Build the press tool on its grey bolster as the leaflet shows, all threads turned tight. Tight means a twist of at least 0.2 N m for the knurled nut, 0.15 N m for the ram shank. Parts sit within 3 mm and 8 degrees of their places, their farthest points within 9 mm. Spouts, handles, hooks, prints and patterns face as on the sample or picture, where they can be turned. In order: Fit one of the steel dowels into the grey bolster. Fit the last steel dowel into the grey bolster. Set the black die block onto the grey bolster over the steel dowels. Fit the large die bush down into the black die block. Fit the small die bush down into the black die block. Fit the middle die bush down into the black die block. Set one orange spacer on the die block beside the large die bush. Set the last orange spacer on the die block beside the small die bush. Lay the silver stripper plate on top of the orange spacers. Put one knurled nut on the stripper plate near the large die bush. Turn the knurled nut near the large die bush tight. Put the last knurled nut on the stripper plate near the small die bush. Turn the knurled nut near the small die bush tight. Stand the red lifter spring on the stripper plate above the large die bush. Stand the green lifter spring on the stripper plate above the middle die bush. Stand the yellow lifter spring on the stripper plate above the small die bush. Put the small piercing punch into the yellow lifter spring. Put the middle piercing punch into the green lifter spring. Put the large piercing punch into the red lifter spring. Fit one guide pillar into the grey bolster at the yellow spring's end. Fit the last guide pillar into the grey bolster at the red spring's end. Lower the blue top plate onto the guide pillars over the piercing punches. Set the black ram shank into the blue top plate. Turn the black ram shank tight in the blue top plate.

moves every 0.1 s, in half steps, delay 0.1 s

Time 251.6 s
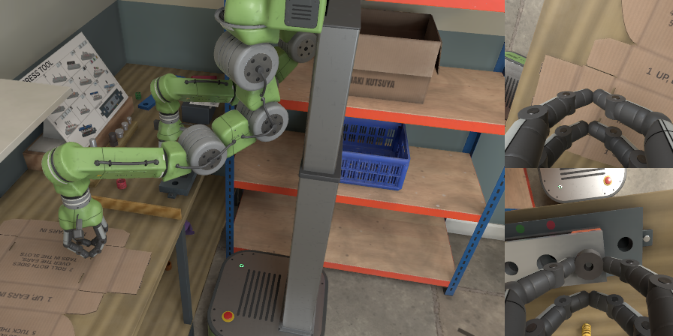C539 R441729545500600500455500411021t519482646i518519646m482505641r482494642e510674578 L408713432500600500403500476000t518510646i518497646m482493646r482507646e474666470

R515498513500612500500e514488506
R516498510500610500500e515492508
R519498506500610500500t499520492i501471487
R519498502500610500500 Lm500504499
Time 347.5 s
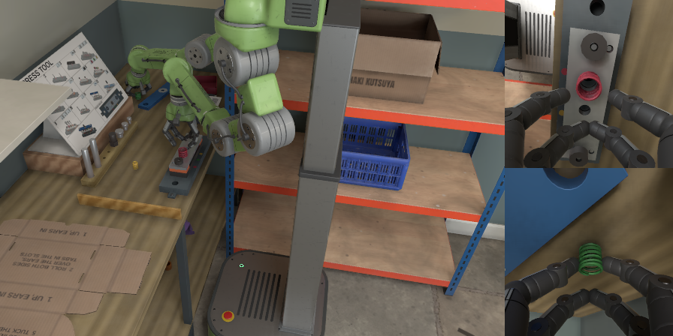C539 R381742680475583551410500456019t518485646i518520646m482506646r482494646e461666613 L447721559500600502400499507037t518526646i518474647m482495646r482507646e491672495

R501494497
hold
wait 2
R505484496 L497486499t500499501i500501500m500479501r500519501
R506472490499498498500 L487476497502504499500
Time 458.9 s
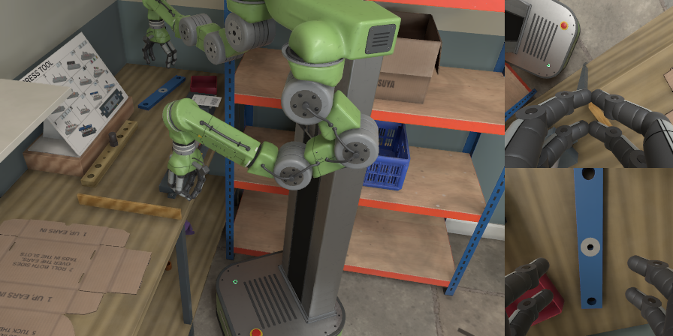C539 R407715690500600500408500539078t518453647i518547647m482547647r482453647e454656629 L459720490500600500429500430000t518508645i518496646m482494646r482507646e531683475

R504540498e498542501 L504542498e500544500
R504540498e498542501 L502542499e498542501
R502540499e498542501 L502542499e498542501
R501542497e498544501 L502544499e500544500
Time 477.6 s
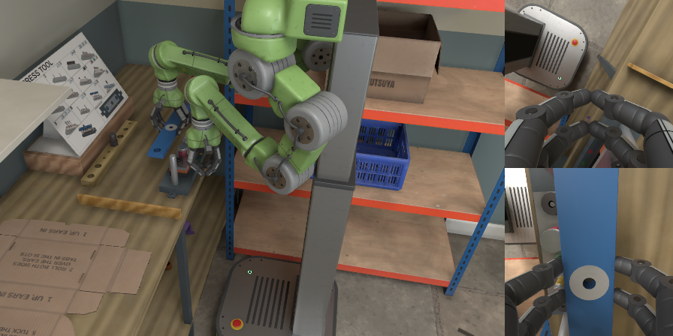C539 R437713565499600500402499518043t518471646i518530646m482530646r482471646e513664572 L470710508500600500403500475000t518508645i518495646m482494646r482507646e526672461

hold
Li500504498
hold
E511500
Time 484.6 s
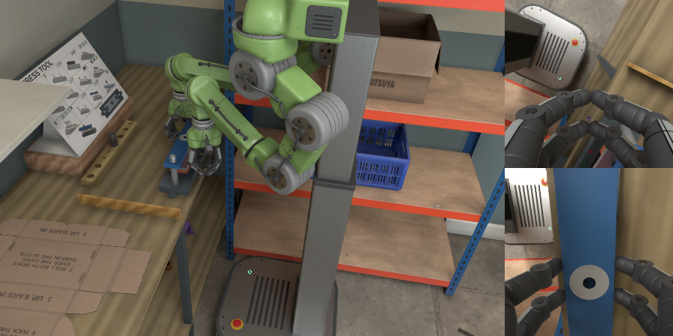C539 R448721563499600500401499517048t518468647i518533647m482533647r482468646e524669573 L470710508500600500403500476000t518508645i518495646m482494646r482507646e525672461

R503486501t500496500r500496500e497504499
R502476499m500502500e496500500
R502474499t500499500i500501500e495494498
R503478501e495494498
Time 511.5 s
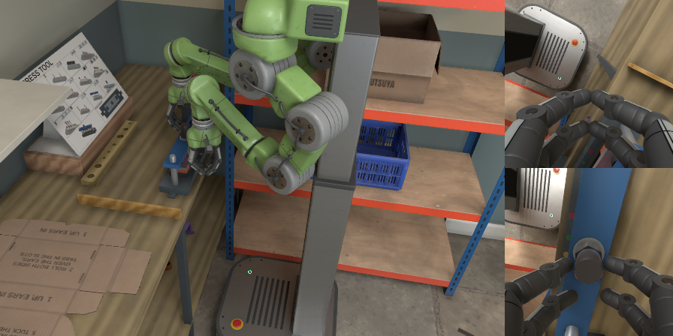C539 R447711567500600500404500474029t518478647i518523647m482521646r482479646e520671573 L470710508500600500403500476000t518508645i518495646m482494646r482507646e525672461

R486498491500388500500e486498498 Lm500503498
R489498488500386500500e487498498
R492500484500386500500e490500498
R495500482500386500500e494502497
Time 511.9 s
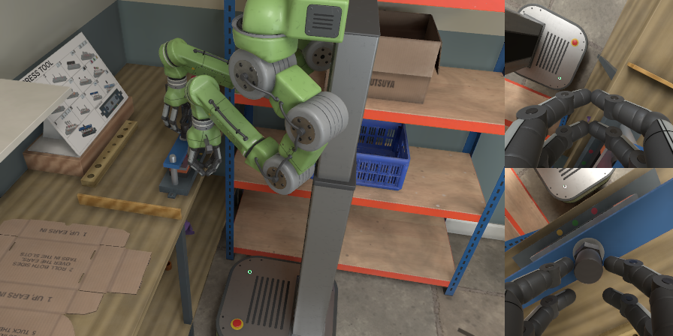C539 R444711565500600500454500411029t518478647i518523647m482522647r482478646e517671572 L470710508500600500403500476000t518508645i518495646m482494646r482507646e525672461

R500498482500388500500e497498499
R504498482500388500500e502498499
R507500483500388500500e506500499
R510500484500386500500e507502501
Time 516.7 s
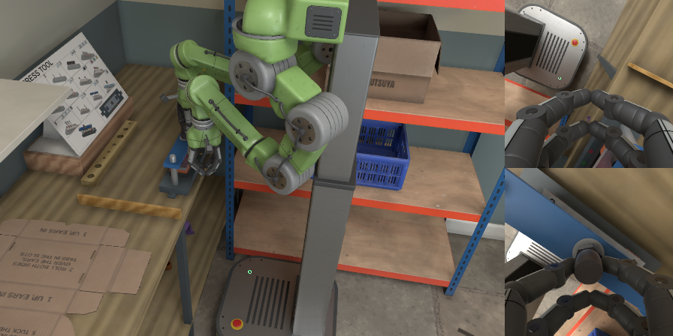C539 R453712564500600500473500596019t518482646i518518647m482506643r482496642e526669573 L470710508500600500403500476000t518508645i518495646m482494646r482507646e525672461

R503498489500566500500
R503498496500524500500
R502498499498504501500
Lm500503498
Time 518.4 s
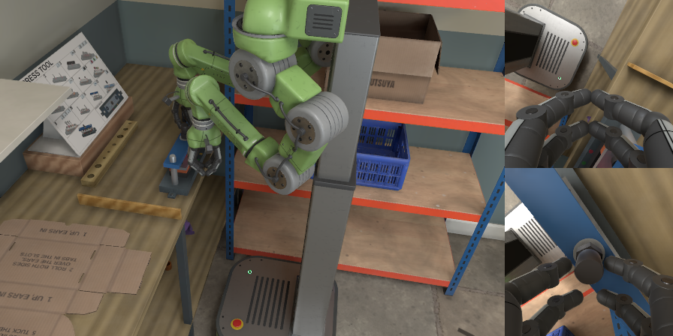C539 R451712567500600500421500561031t518476646i518523647m482517645r482484645e525671573 L470710508500600500403500476000t518508645i518495646m482494646r482507646e525672461

R485498506501386502500m500504501e484500499
R483500502501386502500e484498499 Lm500504498
R483500498500386500500e481498498
R483498493500384500500r500499500e483498498 Lr500496498
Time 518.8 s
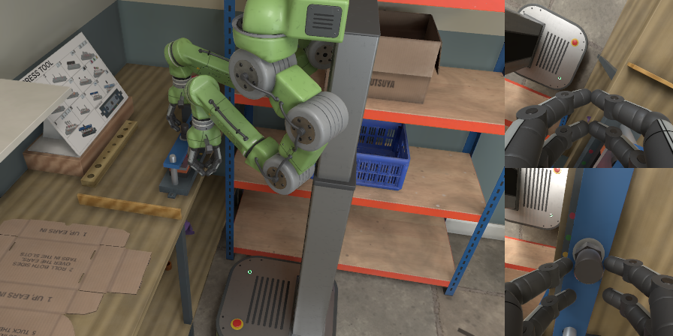C539 R448712568500600500402500482030t518477646i518523647m482522647r482478646e522671573 L470710508500600500403500476000t518508645i518495646m482494646r482507646e525672461

R486498489501384502500e486500498 Lm500504499
R489500488501386502500e487500498
R492500484500386500500e489500497
R495500482500384500500e492500497
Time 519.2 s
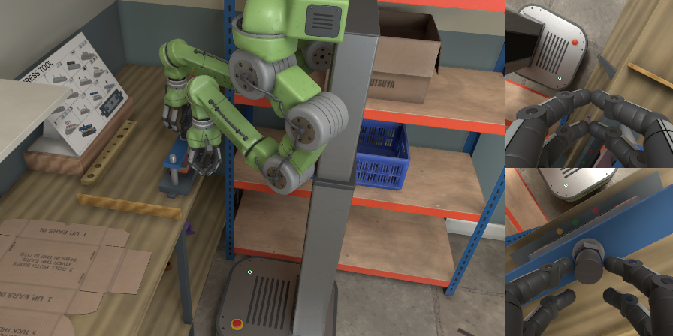C539 R444712565500600500449500414030t518477646i518523647m482522647r482478646e518671573 L470710508500600500403500476000t518508645i518495646m482494646r482507646e525672461

R498498483500384500500e496500497
R502498483500386500500e499498498
R507500483500386500500e504500498
R510500484501384502500e506502499
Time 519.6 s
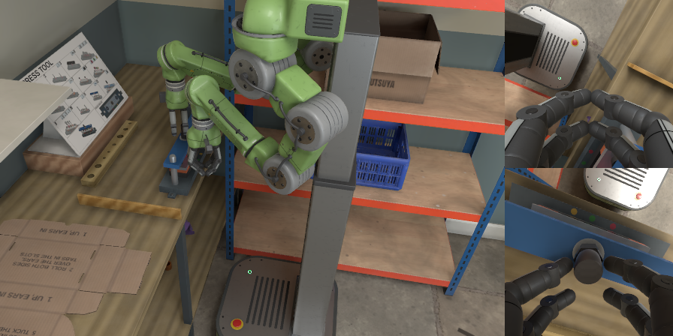C539 R444712561500600500541500409030t518477646i518523647m482522647r482478646e517671572 L470710508500600500403500476000t518508645i518495646m482494646r482507646e525672461

R513498486501384502500e509502500
R516498487500386500500e512500501
R518500491500386500500e514498502
R519500497500386500500e514500502
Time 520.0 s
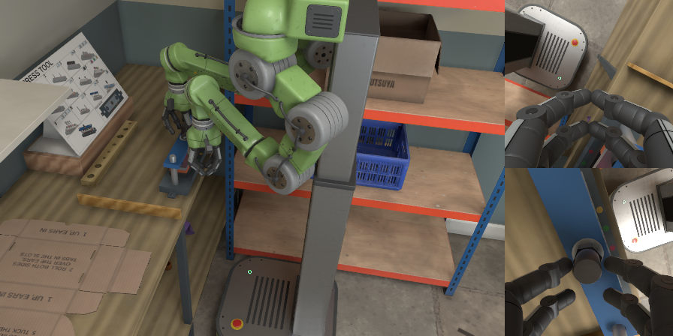C539 R447712558500600500595500470030t518477646i518523647m482522647r482478646e520671572 L470710508500600500403500476000t518508645i518495646m482494646r482507646e525672461

R518500500500384500500e515502503 Lm500503498
R520500503500384500500e515500503
R517500507500384500500
R516500510500386500500 Lr500497499
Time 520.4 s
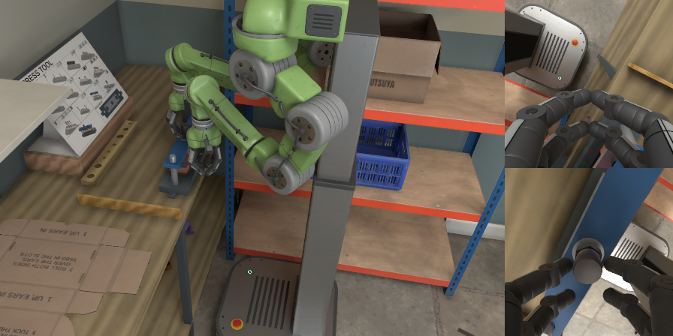C539 R451712559500600500585500553030t518477646i518523647m482522647r482478646e523672573 L470710508500600500403500476000t518508645i518495646m482494646r482507646e525672461

R512500510500412500500
R505500506500456500500
hold
hold
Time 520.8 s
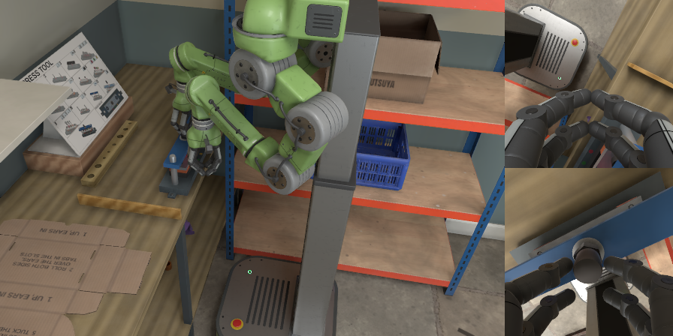C539 R452712560500600500557501582030t518477646i518523647m482522647r482478646e524674573 L470710508500600500403500476000t518508645i518495646m482494645r482507646e525672461

hold
R502498499500506500500t500505500i500494500m500494500r500505500
R501498497500514500500t500511500m500490500r500510500
R499500498500524500500i500494500m500495500r500506500
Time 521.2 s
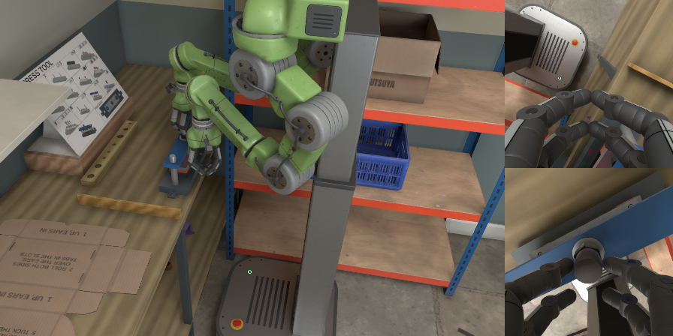C539 R452711560500600500560500580025t518479647i518520647m482520647r482480646e524674573 L470710508500600500403500476000t518508645i518495646m482494645r482507646e525672461

R498500496500534500500t500499500i500499500m500495500r500505500
R494502497502566499500t500505498i500491497m500495498r500505498
R488502495500598500500t500514494i500480492m500484493r500515493
R486500494500612500500t500522490i500472486m500475487r500524487
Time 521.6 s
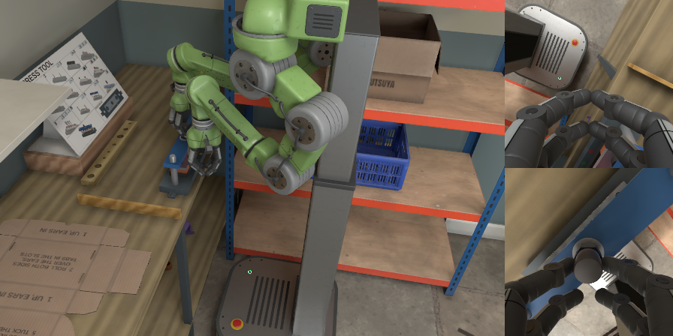C539 R450712559500600500590500543021t518481647i518518647m482510645r482490644e523671573 L470710508500600500403500476000t518508645i518495646m482494645r482507646e525672461

R485498497500614500500t500524489i500470485m500477487r500522488e487484498
R483498502500614500500m500482491r500517491e485494497 Lm500504499
R482498505500616500500m500483491e486498498
R487498509500616500500e487500498
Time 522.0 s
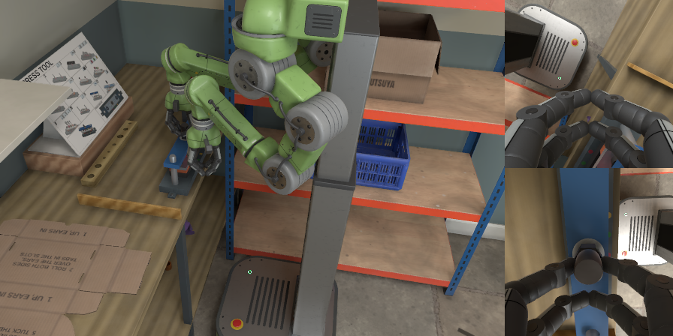C539 R447712559500600500596500471019t518483647i518518646m482505642r482494642e521669572 L470710508500600500403500476000t518508645i518495646m482494646r482507646e525672461

R489498513501614502500t501522490e490502498
R491498514501614502500e493500499
R495498516500616500500e496498500
R498498519500616500500e496500502
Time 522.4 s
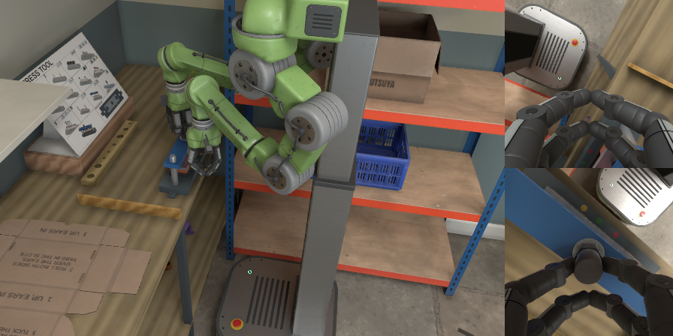C539 R444712562500600500531500405019t519482647i518518646m482505643r482494642e518669572 L470710508500600500403500476000t518508645i518495646m482494646r482507646e525672461

R501498520500614500500e501498502
R505498518500614500500e505498502
R509498518500616500500e508500503
R513498516500616500500e513502502
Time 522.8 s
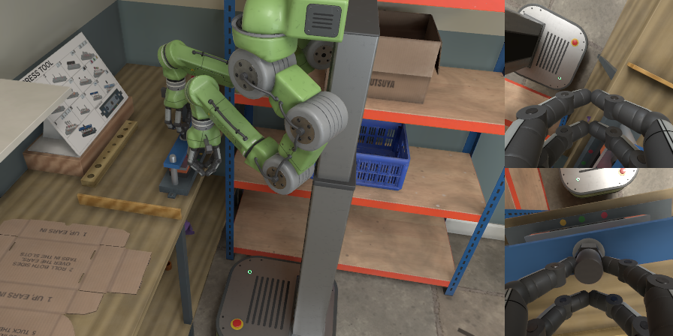C539 R444712565500600500459500409019t519483647i518518646m482505643r482494642e518668572 L470710508500600500403500476000t518508645i518495646m482494646r482507646e525672461

R515498512500614500500e514502502
R518498509500614500500e516502501
R519498506500614500500e517500502 Li500503498
R519498502500614500500e517500502
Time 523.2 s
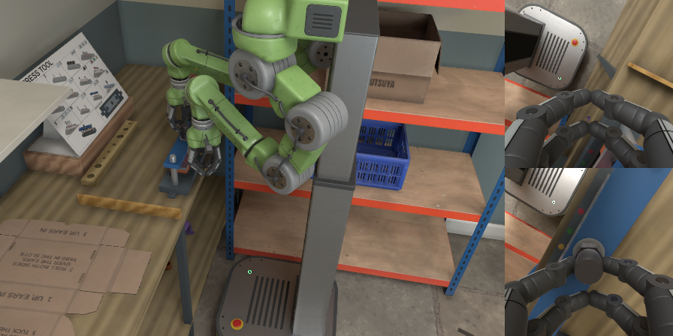C539 R448712568500600500402500481019t519483647i518518646m482505643r482494642e522669573 L470710508500600500403500476000t518508645i518495646m482494646r482507646e525672461

R521498498500616500500e516500501
R520498494500616500500e516500501
R518498491500614500500e514500502
R514498488498614501500e512500501
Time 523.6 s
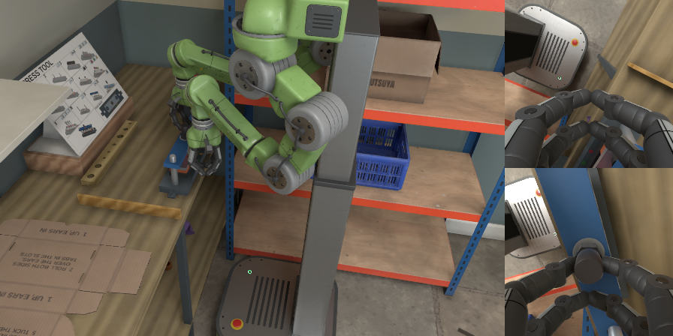C539 R451712567500600501421500561019t519483647i518518646m482505643r482494642e525669573 L470710508500600500403500476000t518508645i518495646m482494646r482507646e525672461

R512498485498614501500e510500502
R509498482500616500500e505498502
R505498484500608500500e503498501
R503498489500568500500
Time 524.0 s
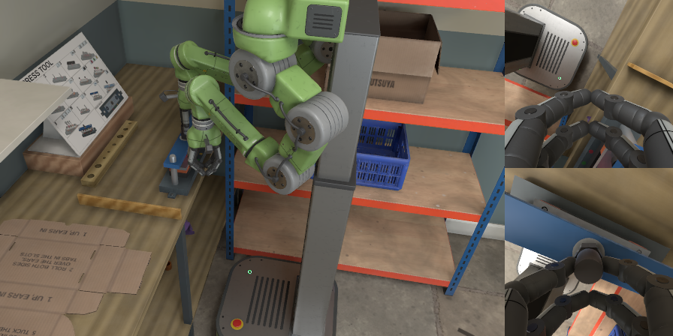C539 R453712563500600500491500600019t519483647i518518646m482505643r482494642e527669573 L470710508500600500403500476000t518508645i518495646m482494646r482507646e525672461

R503498496500526500500
hold
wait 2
Li500504499
hold
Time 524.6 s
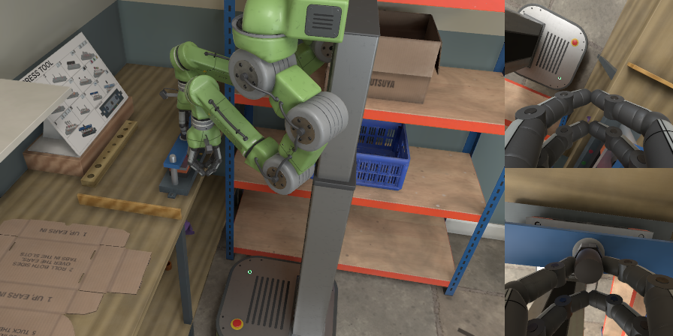C539 R453712563500600500503500600019t519483647i518518646m482505643r482494642e527669573 L470710508500600500403500476000t518508645i518495646m482494646r482507646e525672461

R503496501
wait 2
R501496502500494500500t499517493i501477491m500487493r500513494
R502496504500486500500t500506498i500492498m500495498r500505498
R502498504499478503500t500499500i500501500m500501500r500499500
R501498506499466503500t500499500m500501500
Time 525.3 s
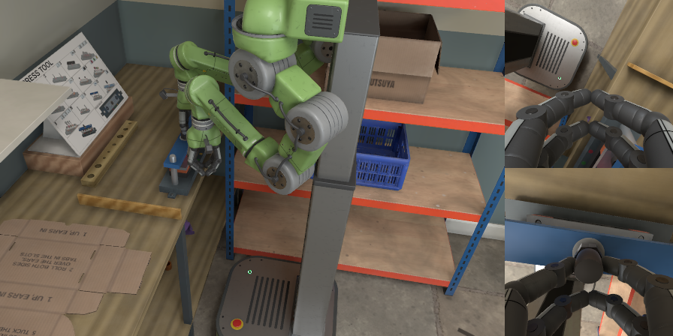C539 R453712563501600500498500600020t519482647i518518647m482505643r482494643e527669573 L470710508500600500403500476000t518508645i518495646m482494646r482507646e525672461

R499500512500434500500t500499500i500501500m500502500r500498500
R496502513500404500500t500498500i500502500m500502500r500498500
R491504514500390500500t500495500i500505500m500508501r500492501
R489504513500386500500t500493499i500508499m500514502r500487502e488506499
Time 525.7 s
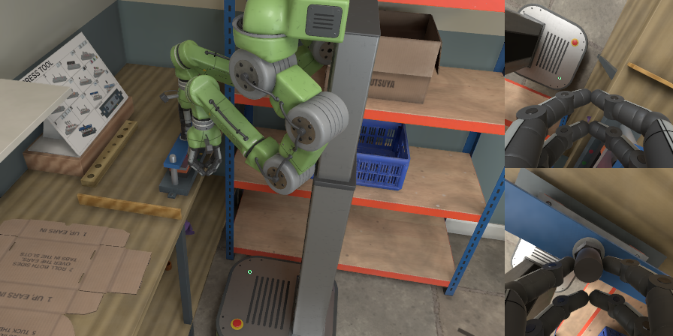C539 R453712565500600500453500588025t519480647i518521647m482508643r482492643e526671573 L470710508500600500403500476000t518508645i518495646m482494646r482507646e525672461

R486502512502384499500t500496500i500506500m500514503r500487503e488496499
R486502507502384499500t500499499i500502499m500511502r500490502e487496500
R484504504500384500500i500499500r500494502e486500498
R482502500498386501500m500504501e486500498
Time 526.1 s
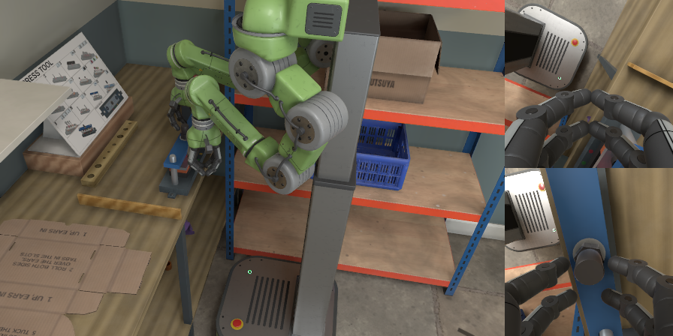C539 R449713568500600500401500513036t519474647i518527647m482523646r482477646e522672573 L470710508500600500403500475000t518508645i518495646m482494646r482507646e525672461

R484502495500386500500e486500498
R485502492501386502500r500499500e486502498
R487504489501384502500r500499500e487502498
R490502485500384500500e487502498
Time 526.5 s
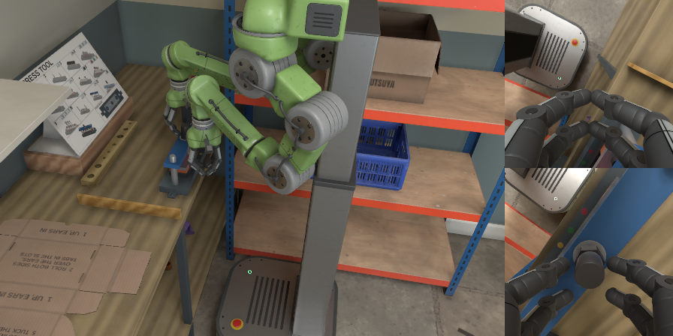C539 R446714567500600500425500434035t519475646i518526647m482525647r482475647e519672573 L470710508500600500403500476000t518508645i518495646m482494646r482507646e525672461

R493502483500384500500e490504498
R495502482500386500500e494504497
R500502482500386500500e499502498
R504502482500386500500e501504497
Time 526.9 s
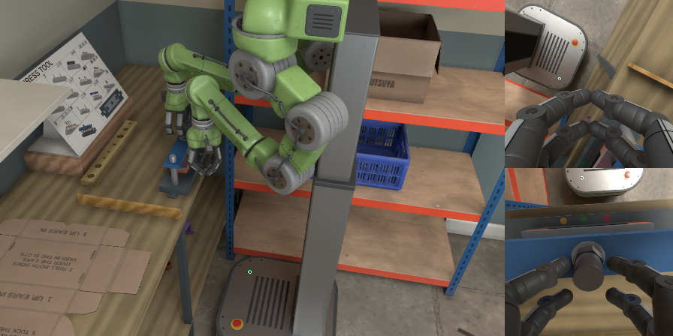C539 R444714563500600500489500401035t519475646i518526647m482525647r482475647e518672572 L470710508500600500403500476000t518508645i518495646m482494646r482507646e525672461

R510502484500384500500e504504500
R511502486500384500500e509502500
R514502488500386500500e512500501
R518502491500386500500e514504502
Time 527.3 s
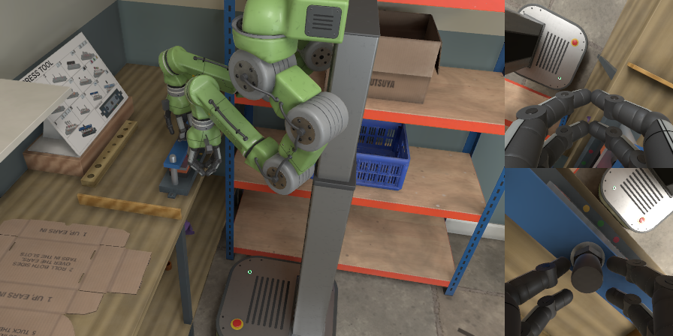C539 R446715560500600500575500434035t519475646i518526647m482525647r482475647e519673572 L470710508500600500403500476000t518508645i518495646m482494646r482507646e525672461

R518502495500386500500e517504502
R519504497500384500500e517502502
R519504502500384500500e517506502 Le500498500
R518502504500386500500e517508502 Le500496500
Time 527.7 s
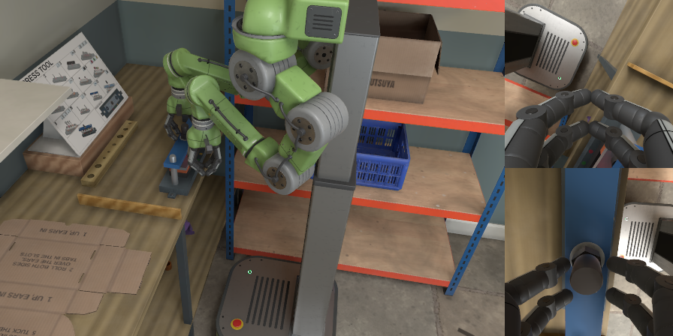C539 R449716559500600500600500502035t519475646i518526647m482525647r482475647e522674572 L470710508500600500403500476000t518508645i518495646m482494646r482507646e525672461

R518502509500386500500
R514502511500392500500
R508502507500432500500
R504502503500476500500
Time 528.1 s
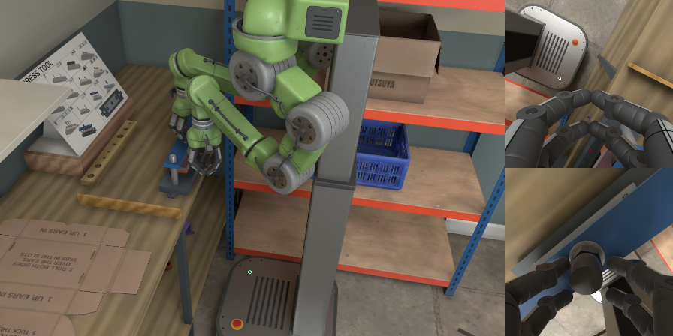C539 R452716560500600500566500575035t519475646i518526647m482525647r482475647e525677573 L470710508500600500403500475000t518508645i518495646m482494646r482507646e526672461

R501500502
R500498500500500500500
Rt500502501i500497500m500497500r500503500
R500500500500506500500t500507501i500492500m500491500r500508500
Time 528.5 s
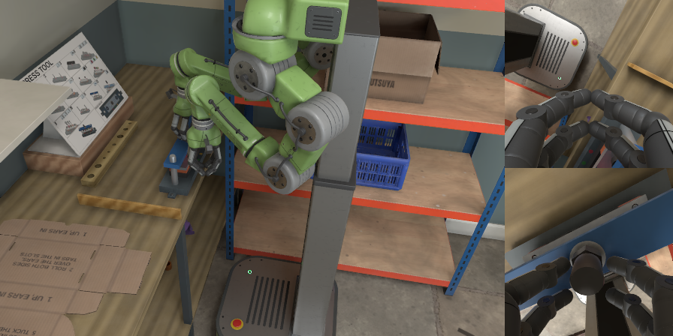C539 R452716560500600500557500582035t519475646i518526647m482525647r482475647e525677573 L470710508500600500403500476000t518508645i518495646m482494646r482507646e526672461

R500500500500514500500t500511500i500489500m500489500r500511500
R499500498500524500500t500505498i500492498m500492498r500508498
R498500496500536500500t500511495i500484494m500485494r500515494
R495500494500564500500t500518492i500475488m500478489r500522489
